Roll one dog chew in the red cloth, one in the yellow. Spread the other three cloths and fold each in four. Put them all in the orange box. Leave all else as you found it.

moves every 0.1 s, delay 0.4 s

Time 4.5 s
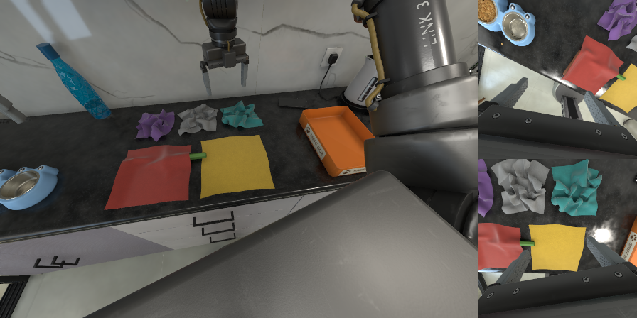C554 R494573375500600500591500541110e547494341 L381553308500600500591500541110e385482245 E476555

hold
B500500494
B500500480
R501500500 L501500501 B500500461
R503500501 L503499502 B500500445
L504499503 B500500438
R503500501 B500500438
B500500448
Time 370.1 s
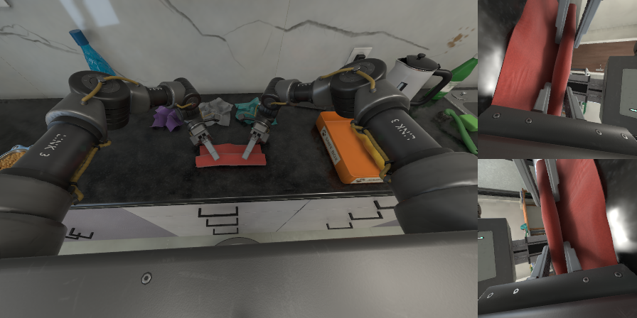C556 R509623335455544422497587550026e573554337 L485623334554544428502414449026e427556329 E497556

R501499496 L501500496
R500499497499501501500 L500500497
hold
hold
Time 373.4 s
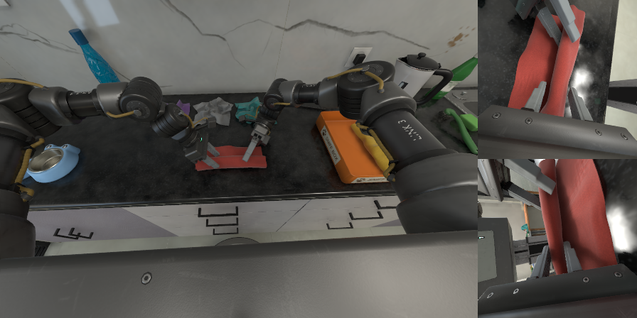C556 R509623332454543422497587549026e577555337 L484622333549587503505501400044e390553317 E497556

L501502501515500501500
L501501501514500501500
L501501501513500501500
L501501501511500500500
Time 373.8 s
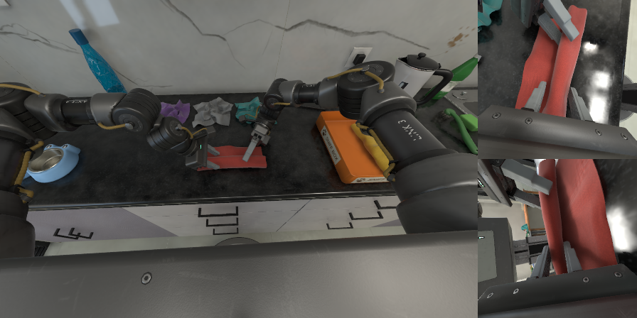C556 R509623333454543422497587549026e577555337 L484623333549584523505523403044e390556317 E497556

L500501501507500500500
L500500500503500500500
L500500500
hold
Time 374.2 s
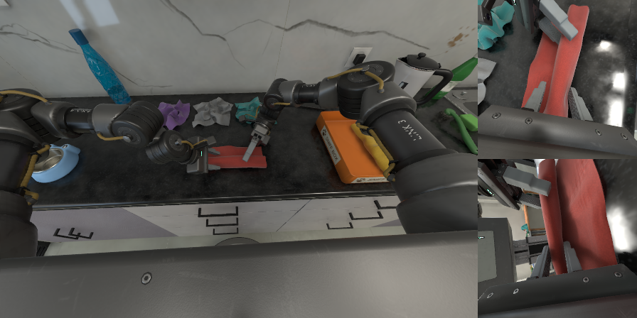C556 R509623333454543422497587550026e577555337 L485623333548579538505541409044e391559317 E497556

L500500500
L500500499500500500496
hold
L500500500500500500496
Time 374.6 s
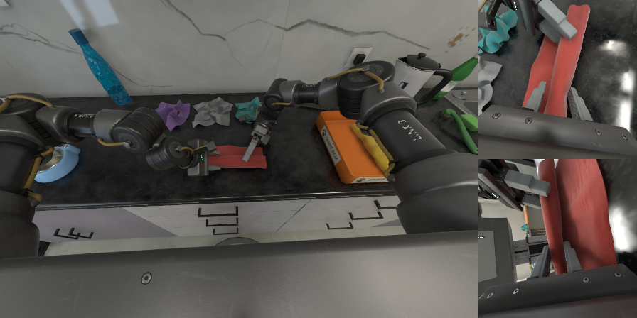C556 R509623333454543422497587549026e577555337 L485623334548578541505545411044e391560317 E497556

L500500500500500500496
L500500500500500500496
L500500500500500500496
L500500500500500500496
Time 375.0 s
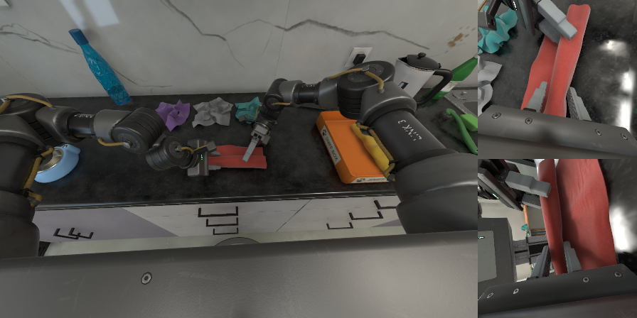C556 R509623333454543422497587549026e577555337 L485624333548578541505545411037e391560317 E497556

hold
L500499500500500500496
Le499496501
L500499501500500500496
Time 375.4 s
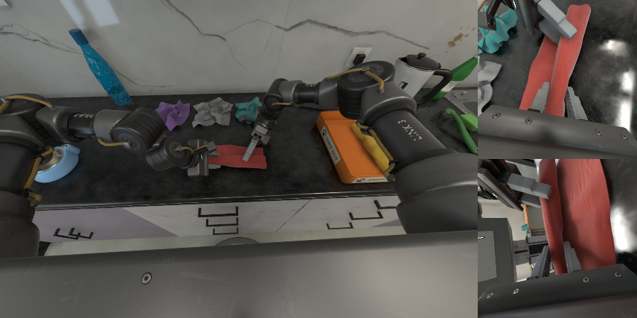C556 R509623333453543423497587550026e577555337 L485624333548578541504545411030e391560316 E497556

hold
hold
hold
R500500498501499500511
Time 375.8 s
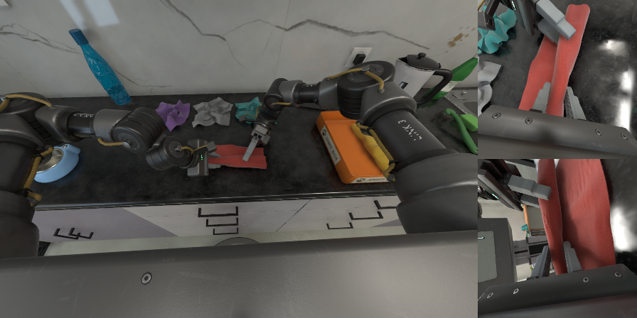C556 R509623333453543423498587549026e577555337 L485624333548578541503545411028e391559317 E497556

R500499497
R500498497
R500498498501499501507 L500500500501499499496
R501499500505499501500
R501500501508499501500 L500500499500500500500
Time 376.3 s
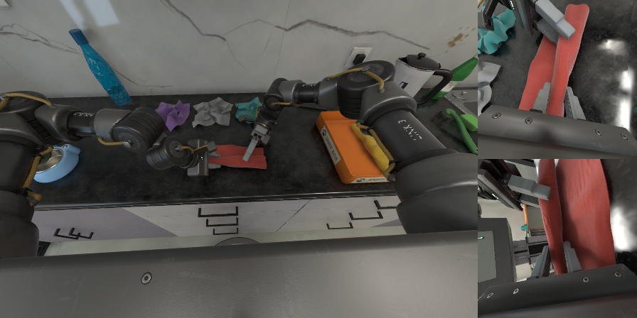C556 R509623332454544423498586550031e577554337 L485624333548578540503545411027e391559317 E497556

R501499501511500501500e517487498
R501499501513500501500
R501499501515501501500
R501499502515501500503 L500499500
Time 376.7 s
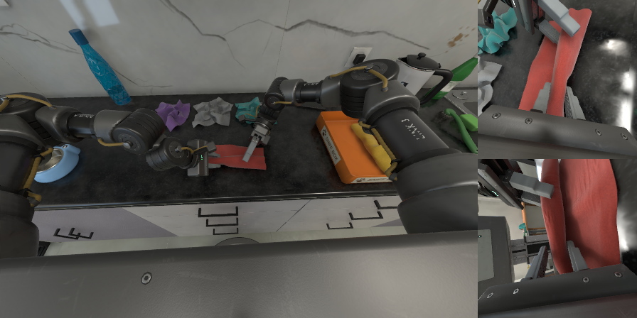C556 R509622332454547425496584555038e579553337 L485624333548577541504545411027e391560316 E497556

R500499501516500501500
R500500501516500501505
R501500501517500501500
R501500501517500501500
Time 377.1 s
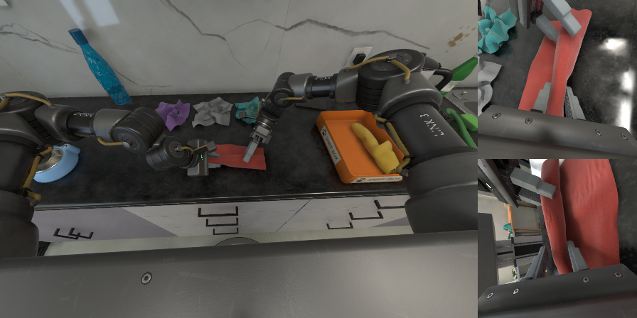C556 R509622333453560435496572569038e587548336 L485623333548578541504545411027e391559317 E497556

R501499501518500501500
R500499500518500501500
R500499500518500501500
R500500500519500501500
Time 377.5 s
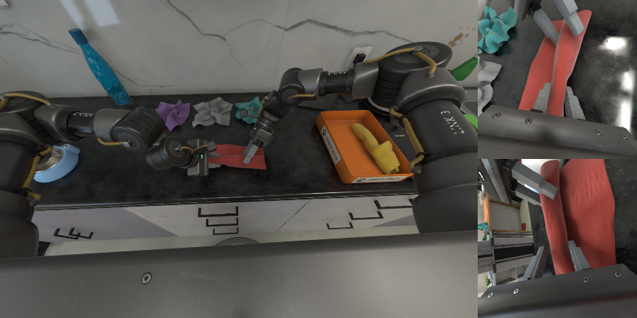C556 R509622333453573450495554584043e593544334 L485623334548578541504545411027e391559317 E497556

R501500500519500501500
R500501500518500501500
R500501500518500501500
R499501500518500501500
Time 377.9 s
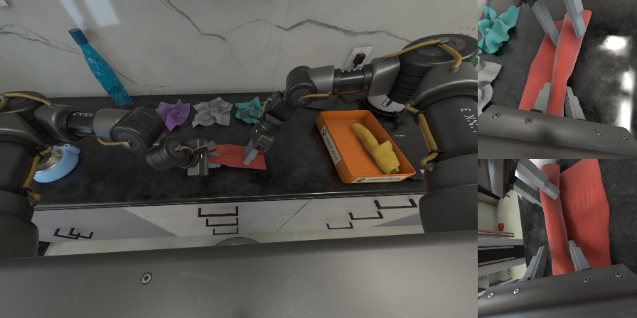C556 R509622333451582469494532595043e598540333 L485623334548578541504545411027e391559317 E497556

R500500500518500501500
R500501500518500501500
R500501501518500501500e500499500
R499501500517500501500
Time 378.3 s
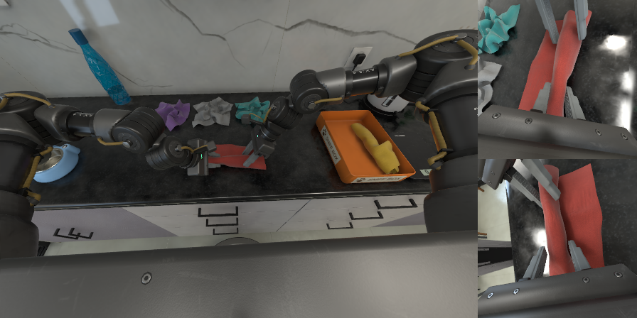C556 R509622333450586490494508600043e601539331 L485623334548578541504545411027e391559317 E497556

R499501501516500501500
R499502500515500501500
R499502501514500501500
R499501501514500501500
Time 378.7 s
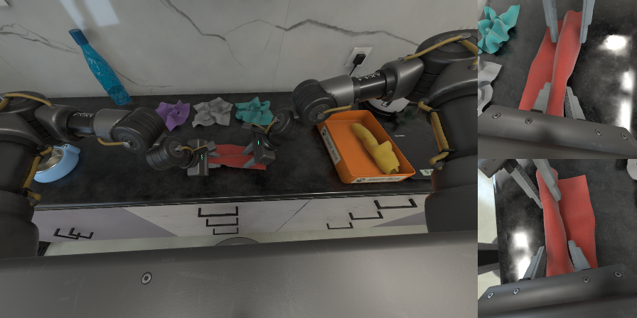C556 R509623334449585511494483598043e602539331 L485624334548578541504545411027e391559317 E497556

R499501501513500501500
R499501501511500501500
R499501500507500500500
R500501500
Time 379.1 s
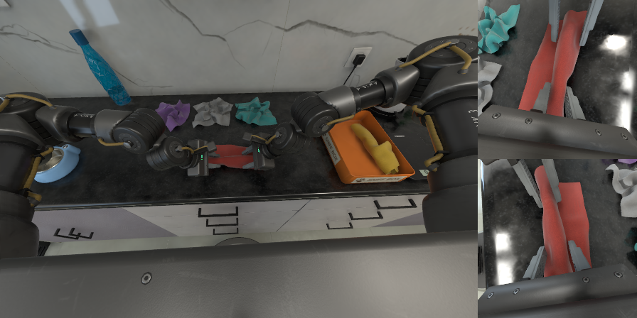C556 R509623334448581528494464593043e601542332 L485624334548578541504545411027e391559317 E497556

R500500500
hold
hold
R500500500500500500496
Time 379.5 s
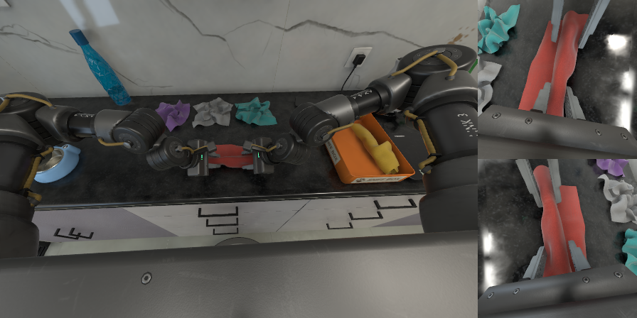C556 R509624334447577536494455589043e600545332 L485624334548578541504545411027e391559317 E497556

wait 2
R500500500500500500496
Re499496499
R500500500500500500496
hold
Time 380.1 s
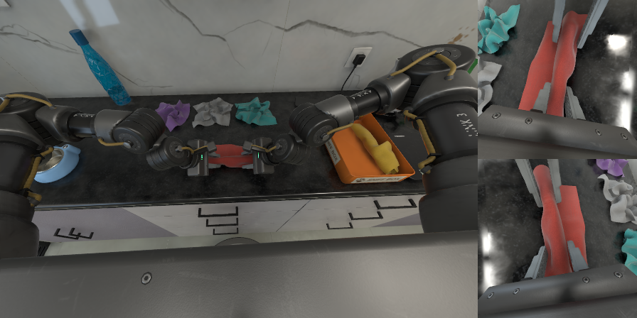C556 R509624334448577536494455589039e600545332 L485624334548578541504545411027e391559317 E497556

R500499499500500500496
hold
R500500500500500500496
hold
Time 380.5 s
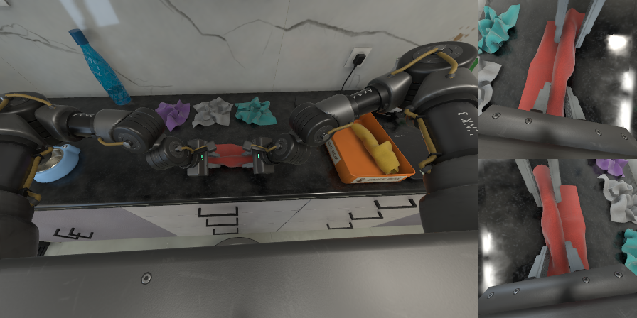C556 R509623334448577536494455589031e599543333 L485623334548578541504545411027e391559317 E497556

R500500499500500500500
R500500499
R500500499500500500496
hold
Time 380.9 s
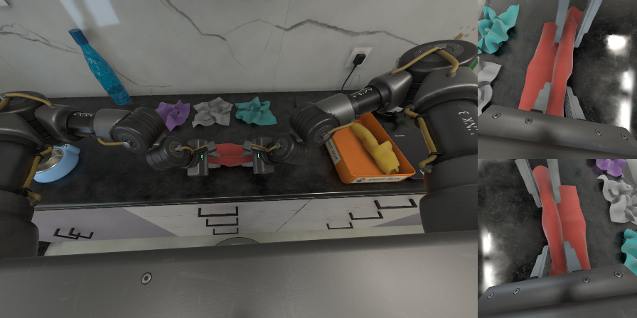C556 R509623334448577536495454589026e599543333 L485623333548578541504545411027e391559317 E497556

hold
hold
R500500499495500500500 L500500500496499499500
R500501499489500500500 L500500500491499499500
R500501500485500499500 L500500501486500499500
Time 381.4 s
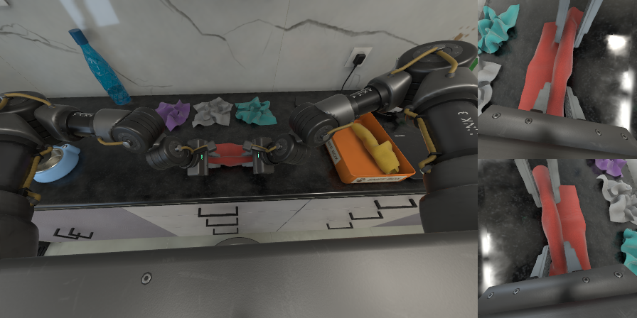C556 R509623334448577537495454589026e599544333 L485623333548578541504545411027e391559317 E497556

R500501500483499499500 L500500501484500499500
R500500500482499499500 L500500501483499498500
R500501500481500499500 L500500501482499498500
R501501499481500499500 L500500501482499499500
R501500499481500499500 L500499501482499499500
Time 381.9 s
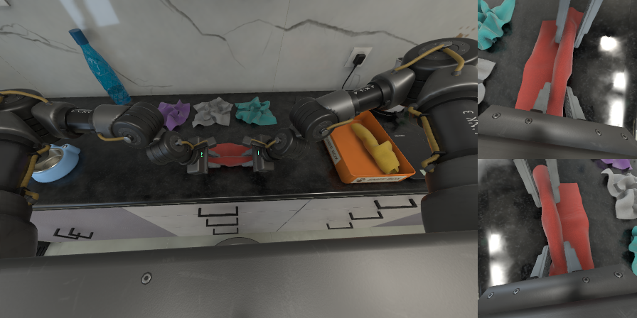C556 R509624334448582526495467594026e600541332 L485624333548582530504532405027e390557317 E497556

R501500499481500499500 L500499501482499499500
R500500499481500499500e494498502 L500499501482499499500
R500500499481499499500 L500500500482499499500
R500499499481499499500 L499500500481499499500
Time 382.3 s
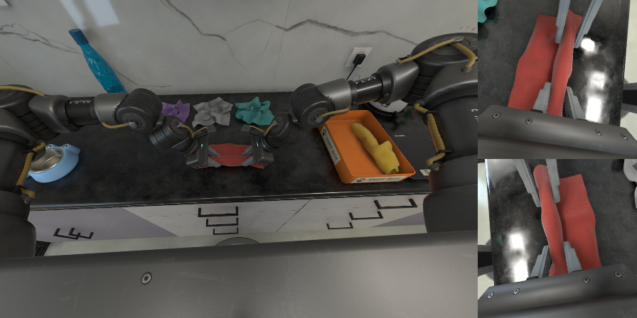C556 R509624334449586505495491599026e602540332 L485624333550586510505508400027e391555317 E497556

R500499499480499499500 L500500500481500499500
R500499499480500499500 L500499501481500499500
R500498499481500499500 L500500500481499500500e514499506
R500499499481500499500 L500500500481499500500
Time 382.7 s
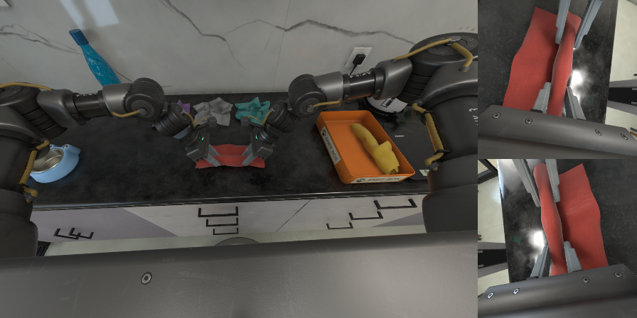C556 R509624334450585483495516599026e599541332 L485624333551585489505484401027e393556319 E497556

R500498499481500499500 L500499500482499500500
R500499499481500499500 L499499501482500499500
R500499499481500499500 L500499500481500499500
R500499499480500499500 L500499500480499499500
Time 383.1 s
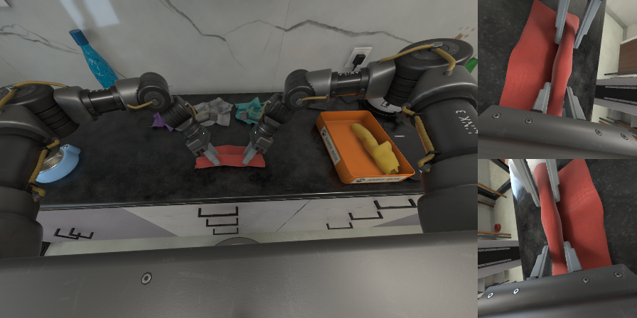C556 R509624334452579462496541591027e595544334 L485624333552579467505459409027e399556321 E497556

R500498500480499499500 L500499500480499500500
R500498500481499499500 L500498500481500500500
R500498500482500499500 L500498500483500500500e531496509
R500498499484500500500 L500498500484500499500
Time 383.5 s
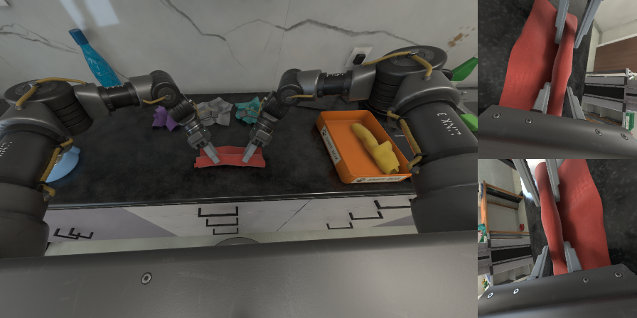C556 R509623334453567443497563577027e588548336 L485623333553567448503437422027e407557325 E497556

R500498499486500500500 L500499500486500499500
R500499499489499499500 L500499500489500500500
L500499501
hold
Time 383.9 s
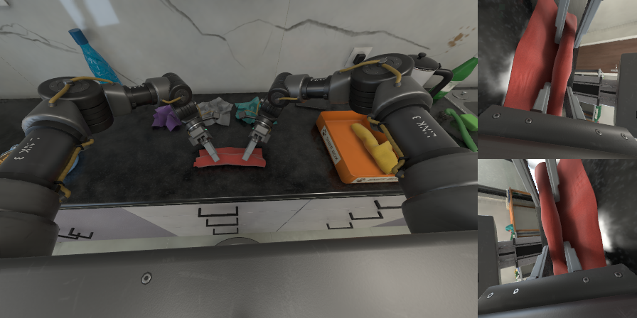C556 R509623334453551428497581559027e579553337 L485622333554551433503420441027e419556328 E497556

R500499499500500500500
hold
hold
hold
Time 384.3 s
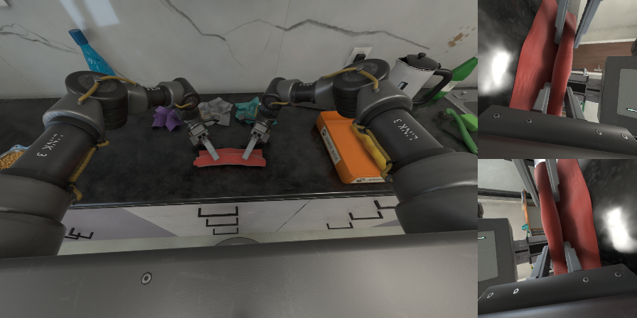C556 R509622334454542422497587548027e574554337 L485622334554542427502413451027e426556329 E497556

hold
hold
R500499499
hold
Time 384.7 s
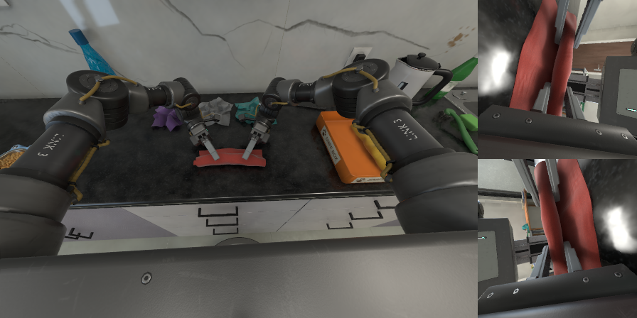C556 R509622334454542422497587549027e574554337 L485622334554542427502413451027e426556329 E497556

hold
L500500500499500501512
L499500499
L500499499
L500498499502500500500
L499499500505500500500
L499499500508500501500
